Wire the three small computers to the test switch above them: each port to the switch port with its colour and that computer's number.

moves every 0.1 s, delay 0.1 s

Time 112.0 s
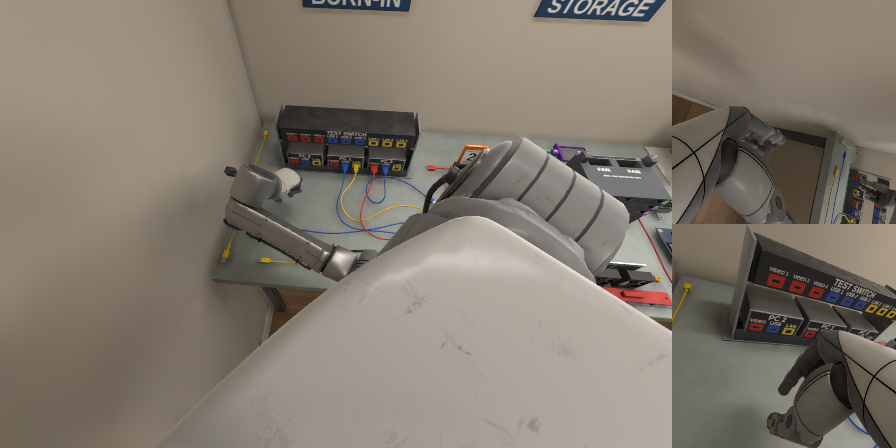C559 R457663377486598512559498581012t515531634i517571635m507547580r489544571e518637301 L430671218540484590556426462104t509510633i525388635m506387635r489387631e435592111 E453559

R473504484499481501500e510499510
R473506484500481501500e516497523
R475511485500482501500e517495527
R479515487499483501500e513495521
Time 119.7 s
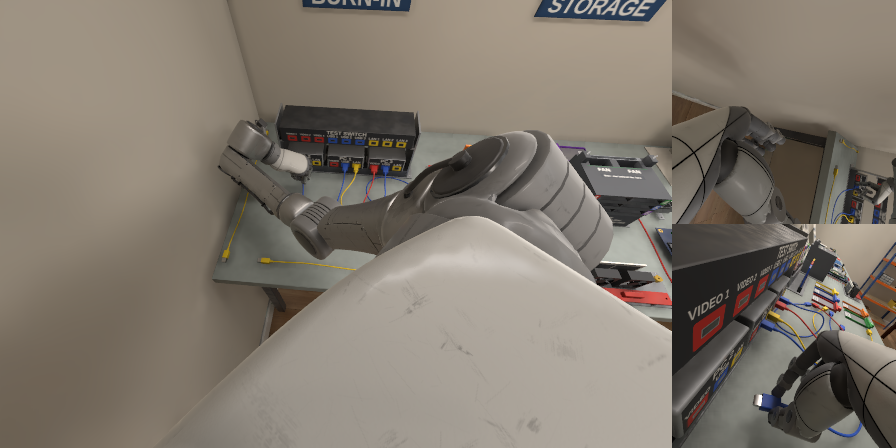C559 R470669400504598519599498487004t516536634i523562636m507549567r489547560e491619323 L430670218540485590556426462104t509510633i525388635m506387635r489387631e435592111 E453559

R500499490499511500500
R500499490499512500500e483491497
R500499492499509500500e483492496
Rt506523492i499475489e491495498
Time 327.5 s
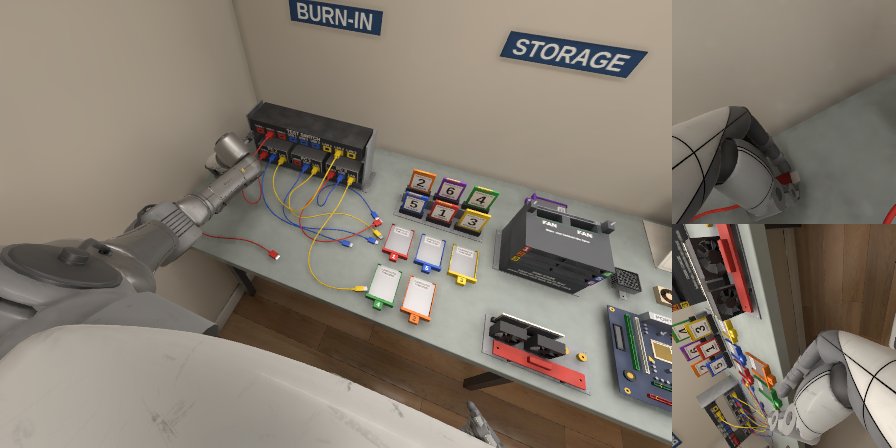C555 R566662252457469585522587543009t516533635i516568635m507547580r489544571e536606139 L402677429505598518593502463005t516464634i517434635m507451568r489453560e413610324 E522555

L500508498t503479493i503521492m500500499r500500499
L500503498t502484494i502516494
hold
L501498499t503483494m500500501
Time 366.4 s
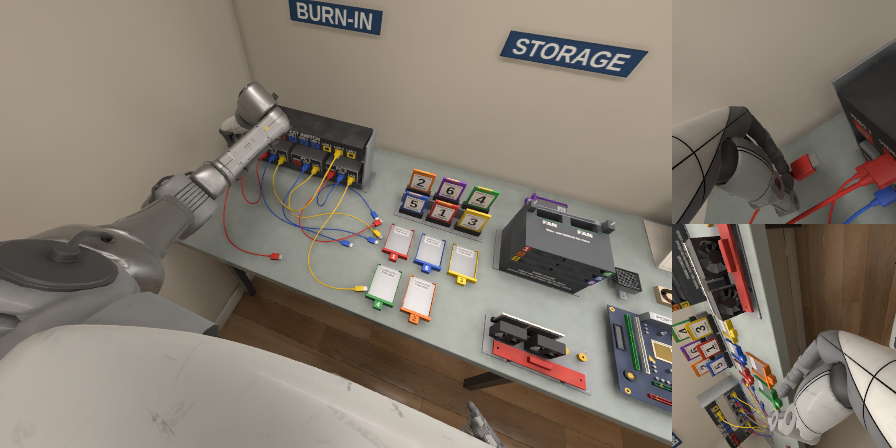C555 R566661252457469585522587544009t516533635i516568635m507547580r489544571e536606138 L422646431499600505594503465000t518457622i519440623m507451568r489454560e421602334 E522555

Re500507494 Lt500497499m500500502e498509503
R501499498e501508493 Le498511503
Re501509492 L501498498500499500500e498513504
Re500510492 L501497499e498514504
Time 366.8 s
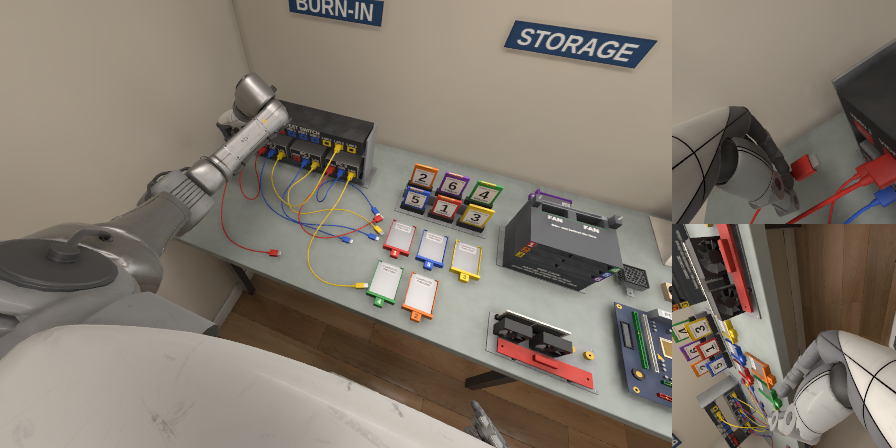C555 R566655251457469585522587543009t516533635i516568635m507547580r489544571e536603136 L422640431499600505594503465000t518457622i519440624m507452571r489454563e420600335 E522555

R500499499e500511493 Le498514504
Re500511493 L500498499e498514504
Re500511493 Le499514504
Re500511494 Le499513504
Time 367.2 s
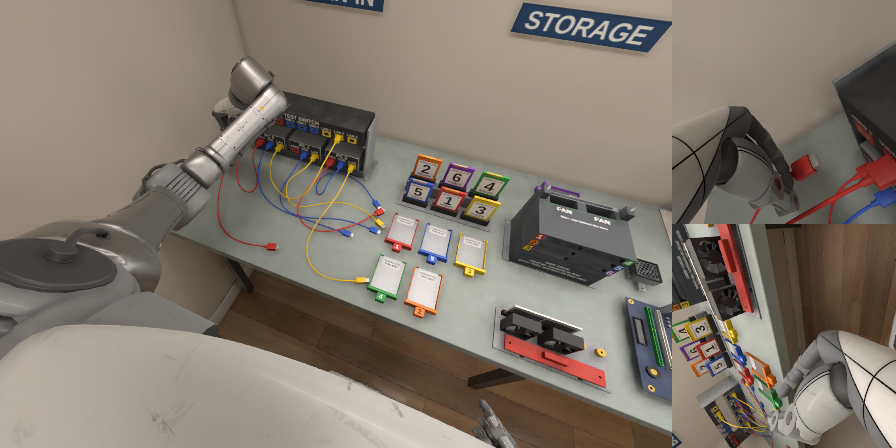C555 R566646252457469585522587543009t516533635i516568635m507547580r489544571e536598132 L422631431499600505594503466000t518457622i519440624m507452571r489454563e419597337 E522555

Re500511494 Le499512504
Re500510495 Le499512504
R500500499e500510496 L500499499e499510504
Re501508497 Le500508503
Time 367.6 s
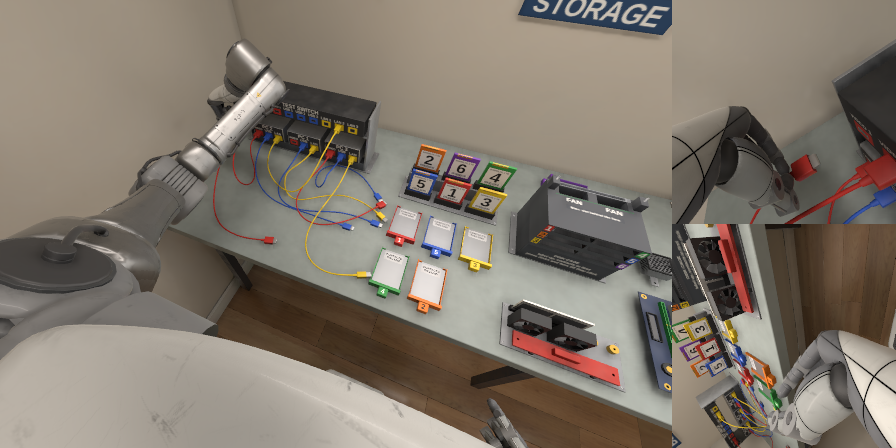C555 R566637251457469585522587543009t516533635i516568635m507547580r489544571e536594129 L422622431499600505594503466000t518457622i519440624m507452571r489454563e418595338 E522555

Re501507498 Le500507502
R501501499
Re500504500 Le500504501
hold
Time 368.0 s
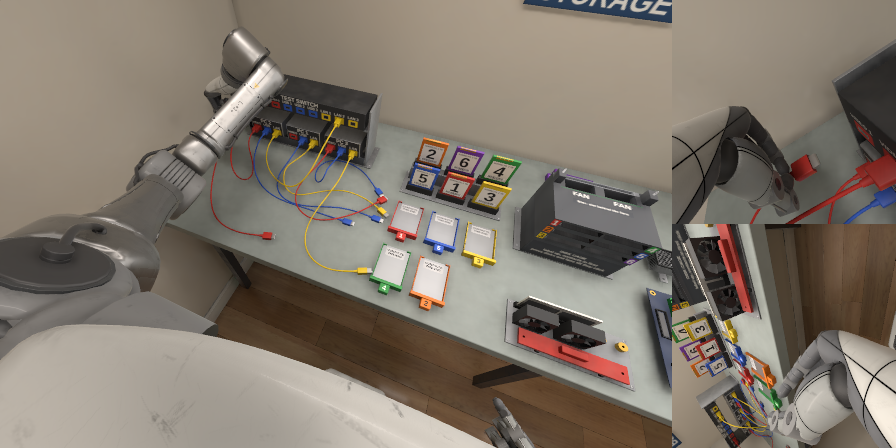C555 R566633252457469585522587543009t516533635i516568635m507547580r489544571e536592128 L422617431499600505594503466000t518457622i519440624m507452571r489454563e418593339 E522555

hold
L500499499
hold
hold
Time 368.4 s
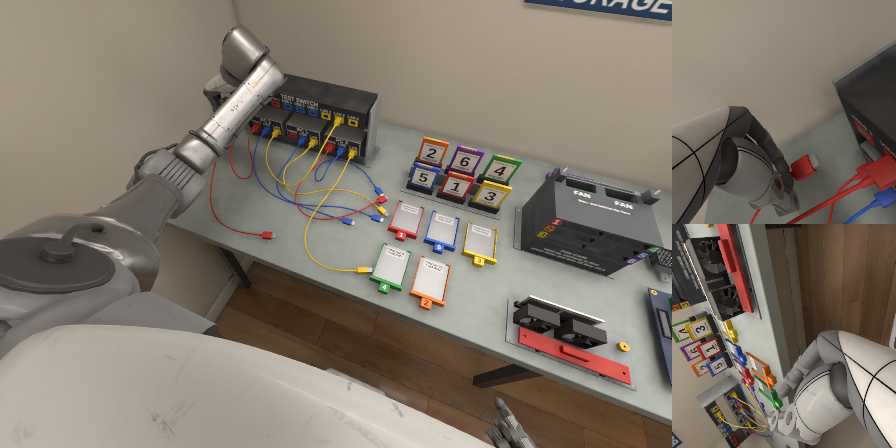C555 R566632252457469585522587544009t516533635i516568635m507547580r489544571e536592128 L422617431499600505594503466000t518457622i519440624m507452571r489454563e418592340 E522555

L503499504499500499500
L505500509497499498500
L505499511496498498500
L505499511497498498500t500497499i501504498m499500501r500501501
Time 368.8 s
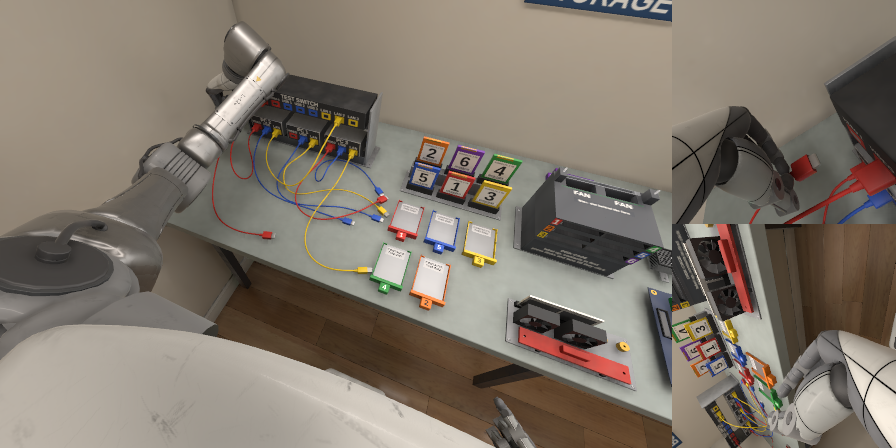C555 R566632252457469585522587544009t516533635i516568635m507547580r489544571e536592128 L423617434501600502594500467000t518457622i519440624m507452571r489454563e421590342 E522555

L505499511497498498500t500496498i501505497
L505499510497498497500t500497499i501504498
L505499510497498497500t500497499
L505499510498499498500t500496499m500500499r500499499
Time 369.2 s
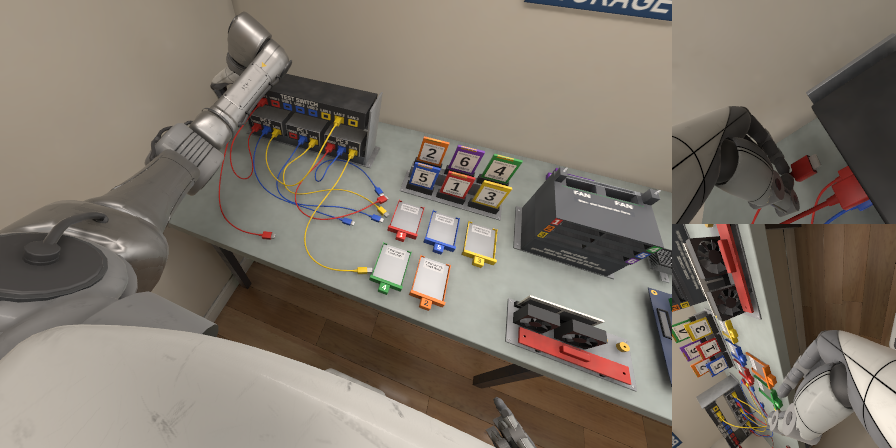C555 R566632252457469585522587544009t516533635i516568635m507547580r489544571e536592128 L426617439505600496595494470000t518457622i519441623m507452572r489455564e428584347 E522555

L503498505499499499500t500495498i501505497r500499498
Lt500496499m500500498
L500498499t500495499i500504499
Lt500494498i500504499m500499498r500499499
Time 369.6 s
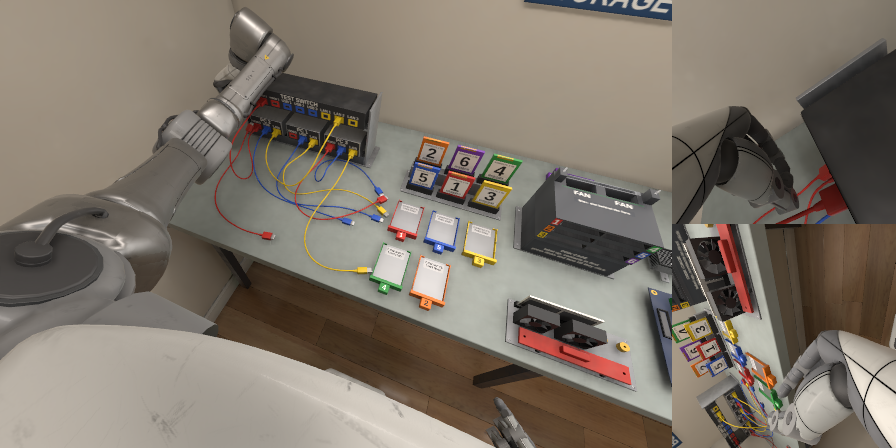C555 R566632251457468585522587544009t516533635i516568635m507547580r489544571e536592128 L427617441507600494595492471000t519455622i520443622m507452570r489454562e432579350 E522555

Lt501494497i501505498r500499498
Lt500493497i501507497
Lt500493497m500500499
L492497497504503500500t500494498i501506498
L481495495508506499500t500499500i500501500
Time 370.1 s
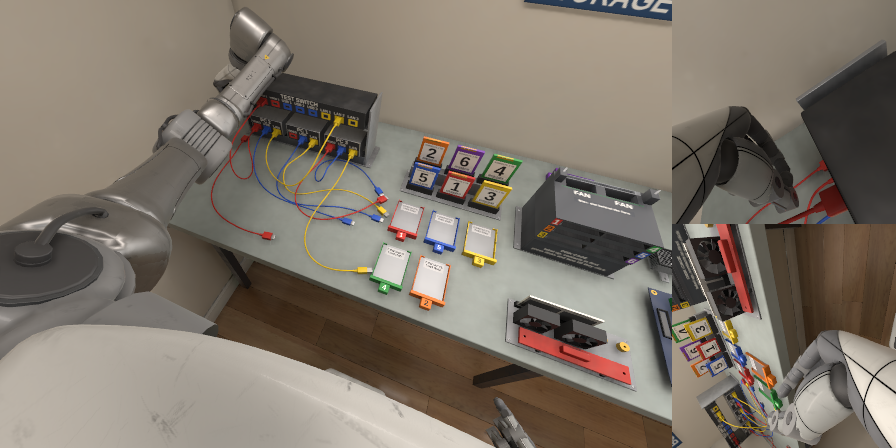C555 R566632252457469585522587544009t516533635i516568635m507547580r489544571e536592128 L427617441507600495595492471000t519455622i520443623m507451568r489453560e433579350 E522555

L473497493511508498500m500501502r500501502
L471500493513510498500m500501504r500501503
L471504495513510497500r500501504
L473507496512510497500m500500503
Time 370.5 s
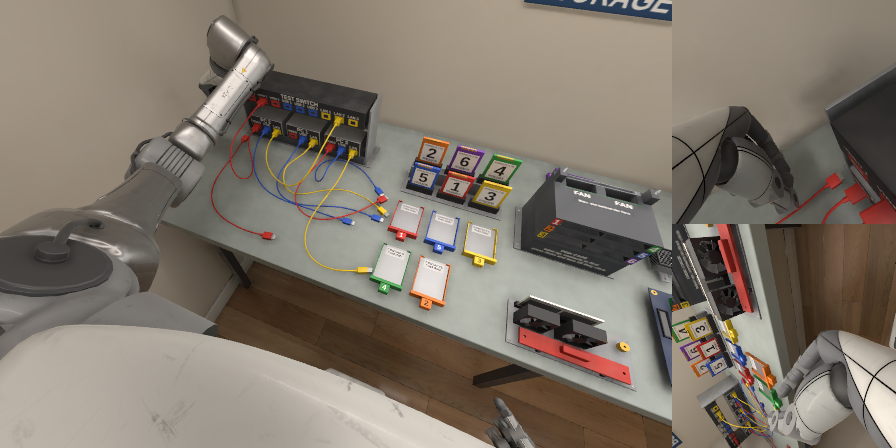C555 R566632251457469585522587544009t516533635i516568635m507547580r489544571e536592128 L417617440509599509591496459000t519455622i519442624m507452570r489454562e416589341 E522555

L476509496511509497500r500501502
L480509496510507497500
L487505497507504498500m500500501
L496501498503502499500
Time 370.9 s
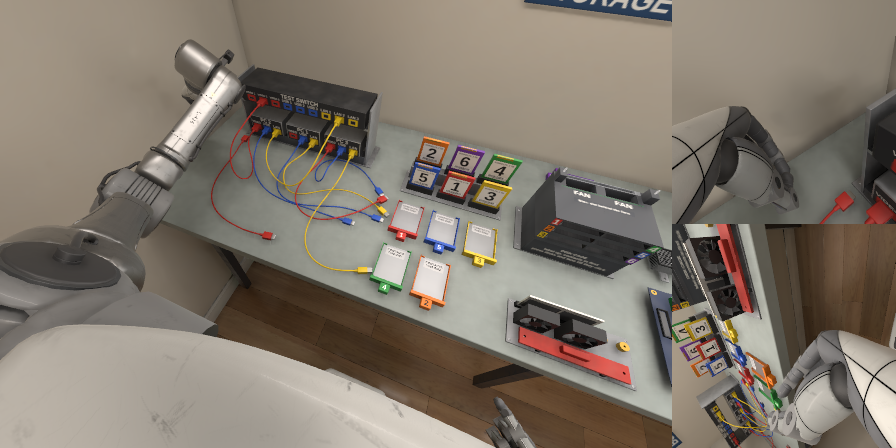C555 R566632252457469585522587544009t516533635i516568635m507547580r489544571e537592128 L406621440516596524585500447000t519455622i519442624m507453572r489455565e403596330 E522555

Lm500500501
hold
hold
Lt500500501i500498502
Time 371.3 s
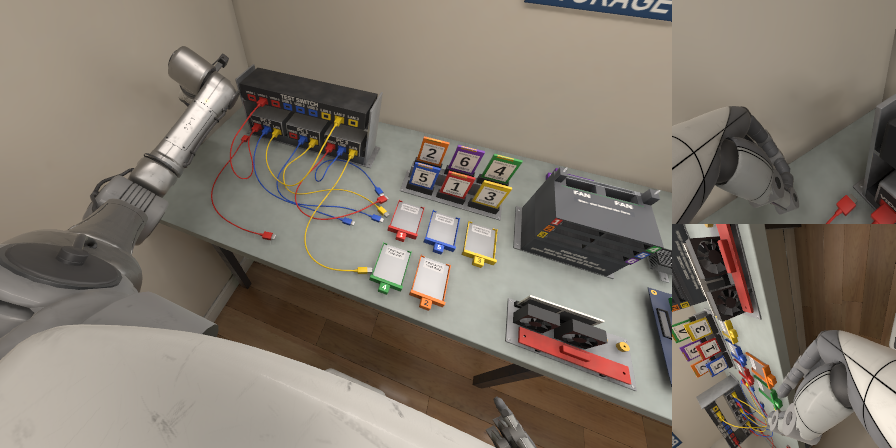C555 R566632252457469585522587544009t516533635i516568635m507547580r489544571e537592128 L405621440517595526584500445000t519455622i519442624m507453573r489456565e401597328 E522555

Lt497512508i497484510m500500502r500500501
Lt494527513i496463513r500500503
Lt492541511i497456508m500499504r500501504
Lt494536504i500464500m500500506r500501505
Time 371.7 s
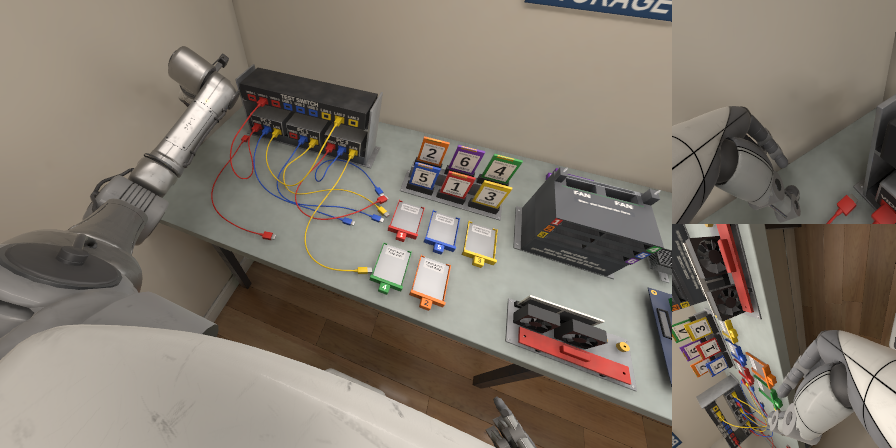C555 R566632252457469585522587544009t516533635i516568635m507547580r489544571e537592128 L405621440517595526584500445024t515474634i516414637m507453575r489456567e401597328 E522555

Lt496526498
Lt498516496
hold
Lt500502499i499500500
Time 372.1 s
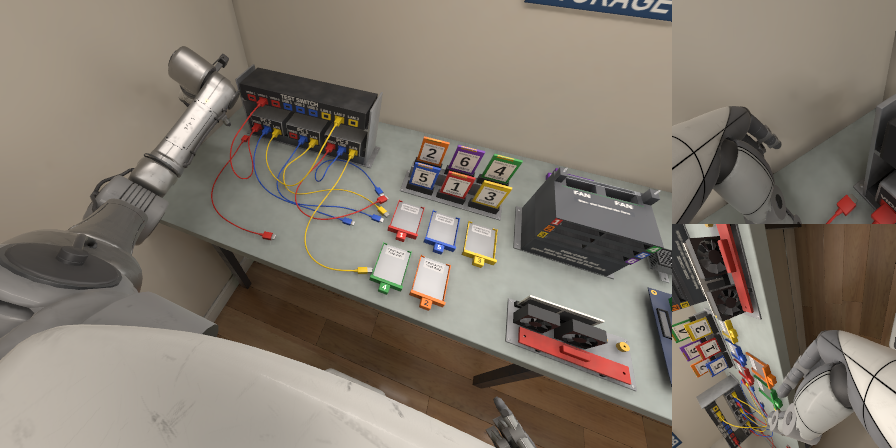C555 R566632252457469585522587544009t516533635i516568635m507547580r489544571e537592128 L405621440517595526584500445070t509507634i516390635m507453580r489457571e401597328 E522555

L500501499t500499500i500501500
L501505500t500497501i500499500
L501508500t500496500i500503500
L502508500t500492502i500507502m500500499
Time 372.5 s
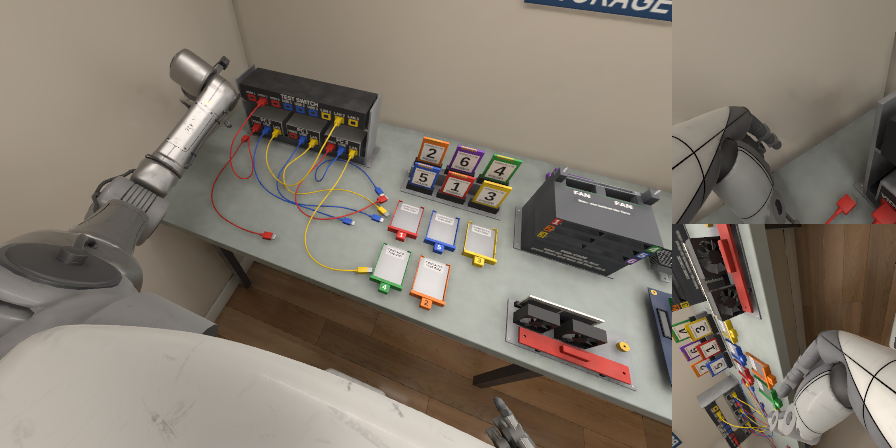C555 R566632252457469585522587544009t516533635i516568635m507547580r489544571e537592128 L405623440517595526584500445069t509507634i516390635m507453580r489457571e402598328 E522555

L502508500t500500499i500501500m499500500
L502507501t500499500i500502500
L502507501t500498499i500502499
L502507502t501495500i500503499m501500500e501499501
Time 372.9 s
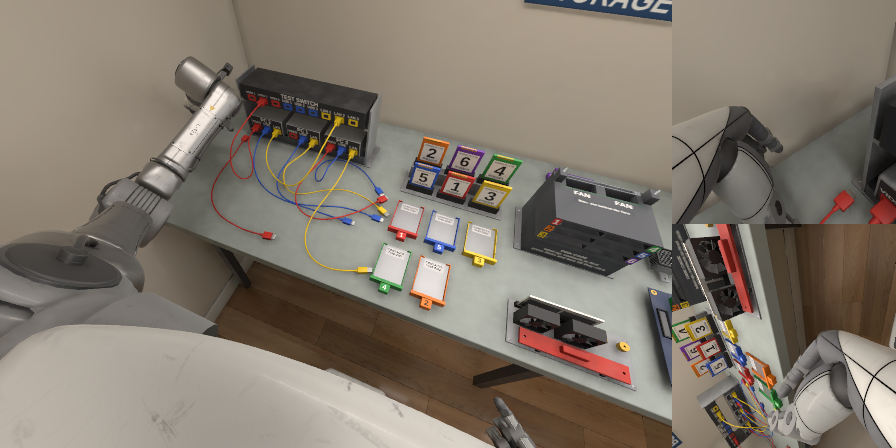C555 R566632252457469585522587544009t516533635i516568635m507547580r489544571e537592128 L406627441517595526584500445062t510504634i516398637m506453580r489457571e403599328 E522555

L502508502i500502498
L503507501t501495500
L504507501t501495500i500504499
L504508502t501495500
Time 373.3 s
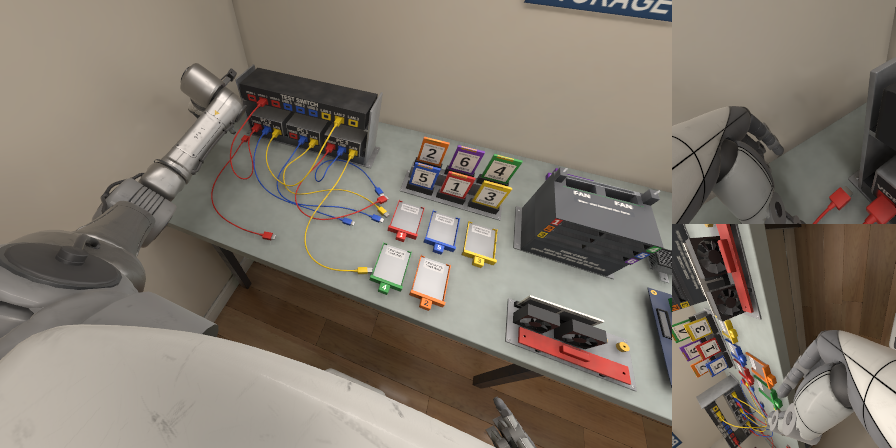C555 R566632252457469585522587544009t516533635i516568635m507547580r489544571e537592128 L407631442517595526584500445054t511497634i516402636m507453580r489457571e404599328 E522555

L504508502t501495500i500505500
L504508502t501495500i500505500
L504508501t501495500i500505500
L505507502t501495500i500505500
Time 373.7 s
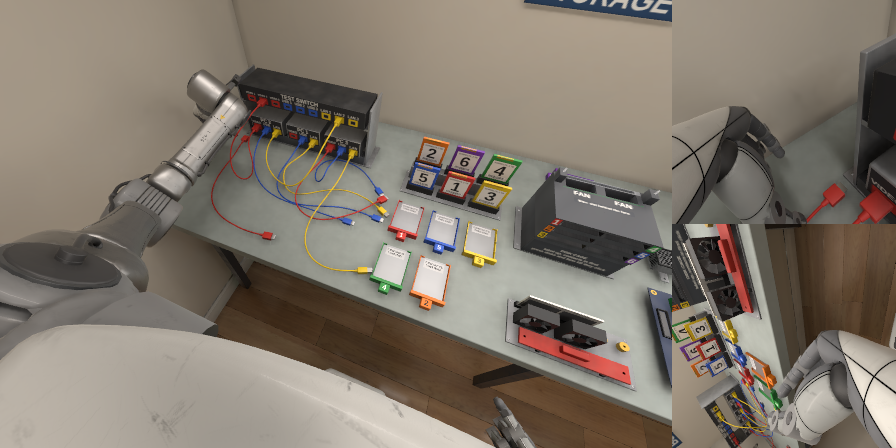C555 R566632252457469585522587544009t516533635i516568635m507547580r489544571e537592128 L408636443517595526584500445044t512491634i516408635m507453580r489457571e406600329 E522555

L506507502t501496500i500505500
L506508502t501496500i500505500
L506508502t501494500i500505500
L506507502t502491500i500505500
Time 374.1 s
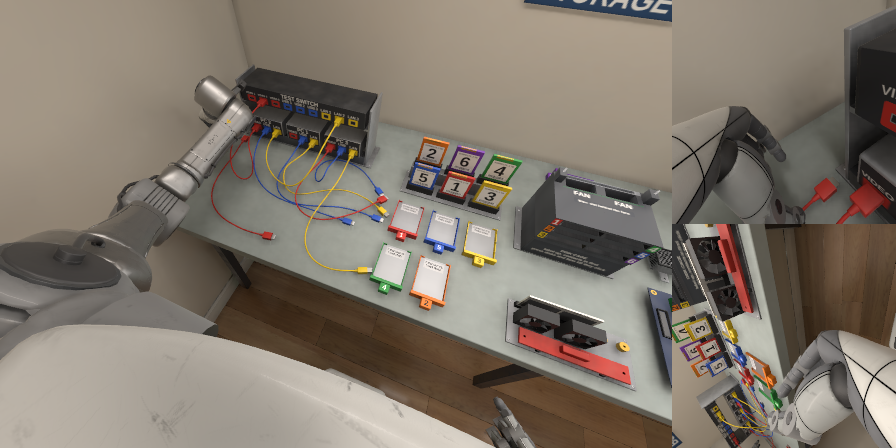C555 R566632252457469585522587544009t516533635i516568635m507547580r489544571e537592128 L410640445517595526584500445036t513486634i516414636m507453580r489457571e409601330 E522555

L507507502t501492500i500505500
L508508502t501492500i500506500
L508508502t501493501i500505500
L507507502t500499500i500505500
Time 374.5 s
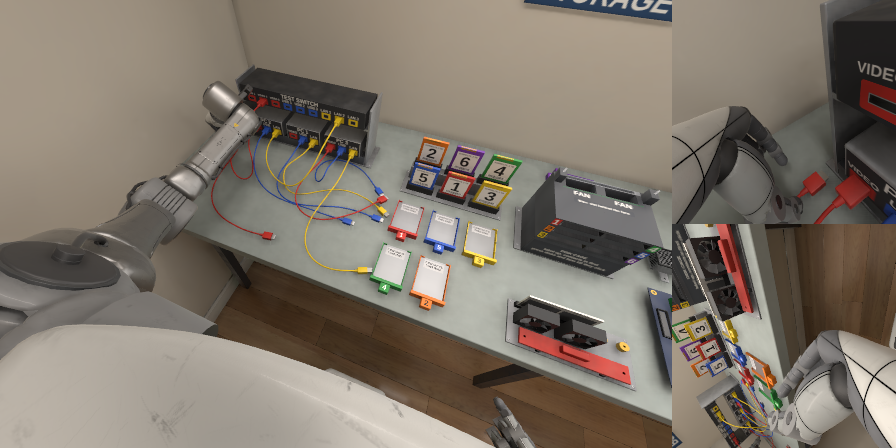C555 R566632252457469585522587544009t516533635i516568635m507547580r489544571e537592128 L413644446517595526584500445023t514476634i516421636m507453580r489457571e413602331 E522555

L505504501t501498500i500505500
Lt500494499i500507499
Lt500501500i500501500
Lt500499500i499500500
